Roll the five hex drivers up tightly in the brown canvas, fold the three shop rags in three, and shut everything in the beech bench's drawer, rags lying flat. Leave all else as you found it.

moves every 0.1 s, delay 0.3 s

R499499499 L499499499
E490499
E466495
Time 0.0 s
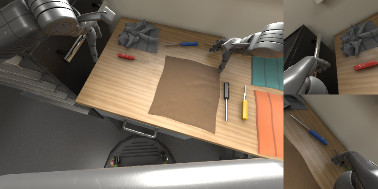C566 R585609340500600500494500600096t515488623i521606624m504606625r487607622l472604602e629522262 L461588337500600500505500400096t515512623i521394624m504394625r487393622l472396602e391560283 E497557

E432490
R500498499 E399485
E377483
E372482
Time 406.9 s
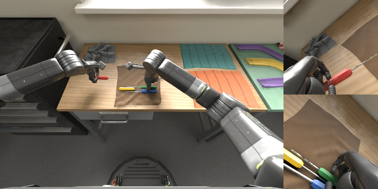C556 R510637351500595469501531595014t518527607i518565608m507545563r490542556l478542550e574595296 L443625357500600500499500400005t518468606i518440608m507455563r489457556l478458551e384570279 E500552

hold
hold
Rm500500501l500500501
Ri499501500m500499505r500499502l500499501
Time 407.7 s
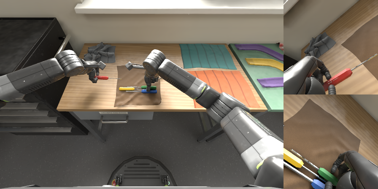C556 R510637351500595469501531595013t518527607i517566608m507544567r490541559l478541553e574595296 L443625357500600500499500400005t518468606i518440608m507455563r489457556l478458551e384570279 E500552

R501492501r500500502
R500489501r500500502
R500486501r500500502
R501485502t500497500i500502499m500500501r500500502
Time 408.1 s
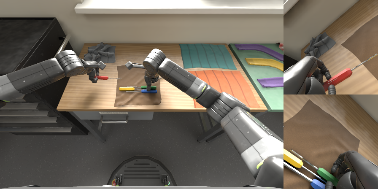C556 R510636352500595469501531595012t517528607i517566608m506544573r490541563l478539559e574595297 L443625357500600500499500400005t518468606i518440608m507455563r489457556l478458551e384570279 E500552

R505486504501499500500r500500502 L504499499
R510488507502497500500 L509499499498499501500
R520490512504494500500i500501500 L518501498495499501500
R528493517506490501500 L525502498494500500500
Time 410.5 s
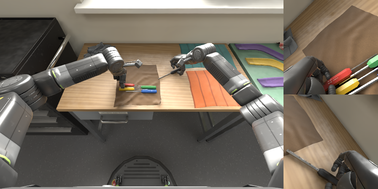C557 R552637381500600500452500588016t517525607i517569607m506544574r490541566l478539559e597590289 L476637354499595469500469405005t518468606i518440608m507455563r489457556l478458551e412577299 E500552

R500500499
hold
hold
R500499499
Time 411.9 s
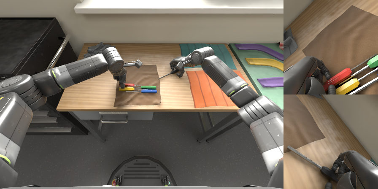C557 R552640381500600500452500588016t517525607i517569607m506544574r490541566l478539559e596591289 L476637355499595469500469405005t518468606i518440608m507455563r489457556l478458551e412577299 E500552

hold
Ri500501500
Ri500501500
Rt500502500i500501500
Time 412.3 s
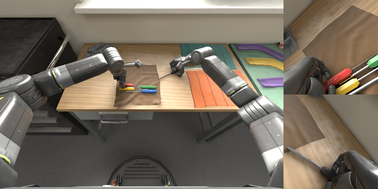C557 R552640381500600500452500588011t517529607i517566608m506543574r490541566l478539559e596591289 L476637355499595469500469405005t518468606i518440608m507455563r489457556l478458551e412577299 E500552

Rt500502500
Rt500503500
Rt500503500
Rt500501500
Rt500499499i500498499m500500499
Rt501502498i501495498m500500497r500500497l501501498
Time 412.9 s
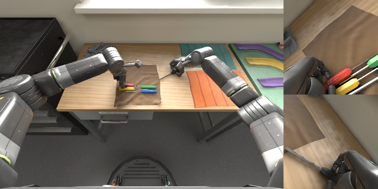C557 R552640381500600500452500588008t517532607i517567608m506544574r490541566l478539559e596591289 L476637354499595469500469405005t518468606i518440608m507455563r489457556l478458551e412577299 E500552

R500500499t501505497i501492497
Rm500500497r500500497l501501497
R499500499t500506497i501494498m500500497r500500497
R499500499m500500497l500500498
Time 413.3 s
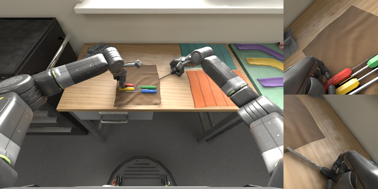C557 R552640381500600500452500588006t518533606i518564607m506544572r490541564l479539558e596591289 L476637354499595469500469405005t518468606i518440608m507455563r489457556l478458551e412577299 E500552

R499501499m500500497r500500497l500500498 Li502508496r500499500
Rt501506498i501494498m500500497l500500498
R500501498m500500497r500500497l500501498
hold
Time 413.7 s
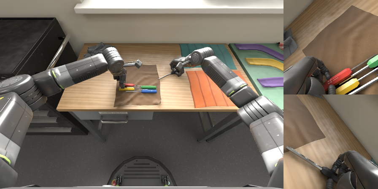C557 R552640381500600500452500588005t518534605i518563606m506544569r490541561l479540555e596591289 L476637355499595469500469405005t518468606i518440608m507455563r489457556l478458551e412577299 E500552

Rm500501497r500501498l500501498
hold
hold
R500498499r499501499
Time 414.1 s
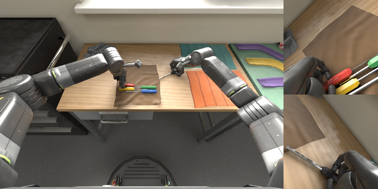C556 R552640381500600500452500588004t518534605i518563606m506544565r490541558l479541553e596591289 L476637355499595469500469405005t518468606i519440608m507455563r490457556l478458551e412577299 E500552

hold
R499495499
R499492499
R500489499
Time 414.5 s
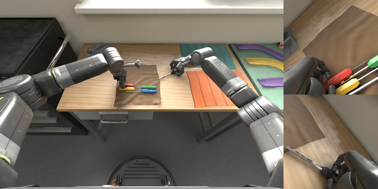C557 R552640381500600500452500588005t518534606i518563606m506545563r490542557l478541552e596591289 L476637355499595469500469405005t518468606i519440608m507455563r490457556l478458551e412577299 E500552

R500489499
R500489499
R500490499
R500492499
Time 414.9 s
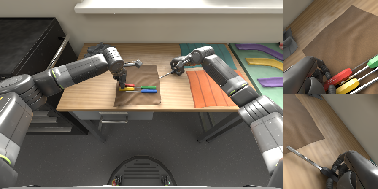C557 R552637381500600500452500588005t518534606i518563607m506545563r490542557l478541551e597590289 L476637354499595469500469405005t518468606i519440608m507455563r490457556l478458551e412577299 E500552

R499494499
hold
hold
hold
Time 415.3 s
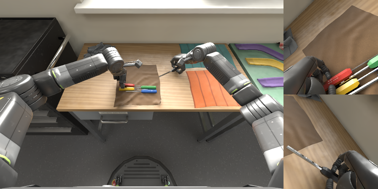C557 R552634381500600500452500588005t518534606i518563607m506545563r490542557l478541551e597589290 L476637354499595469500469405005t518468606i519440608m507455563r490457556l478458551e412577299 E500552

R499498499
R498497498 Lt500497499i501506497
R497495498 L499499498t500499500i500502499
R496494497 Lt500501500i500499500
R495493496 Lt500501500
R495494496 L500499499t500502500i500498500
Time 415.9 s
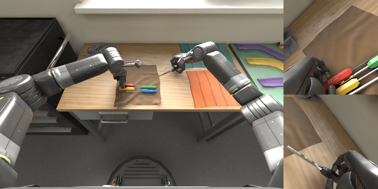C557 R552633381500600500452500588005t518534606i518563607m506545563r490542557l478541551e597589290 L476637354499595469500469405005t518468606i519440608m507455563r490457556l478458551e412577299 E500552

R495494497 Lt500503500i500497500
R495493497 Lt500504500i500496500
R495493496 Lm500500501r500501501l500500501
R495493496t500507497r500501499
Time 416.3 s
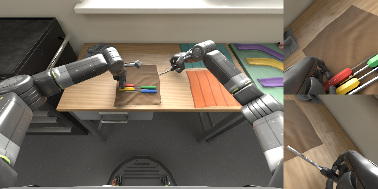C557 R550631380500600500452500588005t518534606i518563607m506545563r490542557l478541551e597589290 L476637354499595469500469405008t518470607i519438608m507455563r490457556l478458551e412577299 E500552

R493493495 L500498499
R490494494499502499500 L500496500
R485496491497505498500 L500492500
R479497488496507498500 L499489501t499499500i499499500m500501505r500500503l500500501
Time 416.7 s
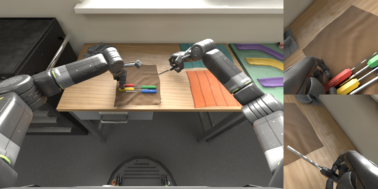C557 R548629379500600500452500588005t518534606i518563607m506545563r490542556l478541551e598588290 L476637354499595469500469405013t518473607i519435608m507455563r490458557l478458552e412577299 E500552

R474498485495509498500 L499487501m500500506r500501504l501502505
R472500484494511497500 L499486501m500500506l501501503
R471500483493512497500 L498485499501500499500i499500500m500501505r500500502l501503504
R470500483493512498500 L495485496503499499500m500501504r500500502l501501503
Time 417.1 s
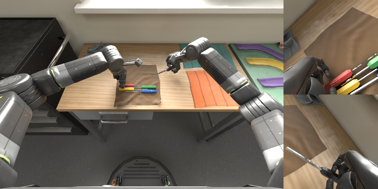C557 R542628375502600496458504590005t518534606i518563607m506545563r490543556l478541551e596589291 L476635355499595469500469405013t518473607i519434608m507455565r490458558l478458552e412576300 E500552

R471500483493512498500 L490485490507499498500m500501503r500500502l501501503
R471500483493511498500 L486484484511500497500r500500502
R471499483493511499500 L482484479514500496500r500500502l500500501
R471500483493512499500e476500508 L480485477515499495500
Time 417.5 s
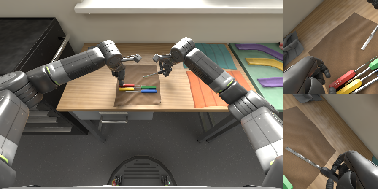C557 R529629367503599485476515596005t518534606i518563607m506545563r490543556l478541551e585591295 L475628354500596472501472404012t517472607i517434608m507456573r490459563l479461558e407574298 E500552

R473501484494511499500e477499507 L480486476515499495500r500501501
R476501485494510499500 L480485477515500495500r500501501
R483503489495508500500 L482486478514501496500
R489507492497505500500 L483488479513501496500
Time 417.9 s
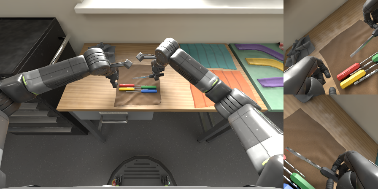C557 R517629360502597475493525596005t518534606i518563607m506545563r490543556l478541551e576591298 L468622347507600493500493400012t517472607i517434608m507457574r490459565l479461559e392574287 E500552

R496510496 L488490484510500497500r500500501
R499510498 L493493490506500498500
R501510500 L498496495503500499500
R501509500
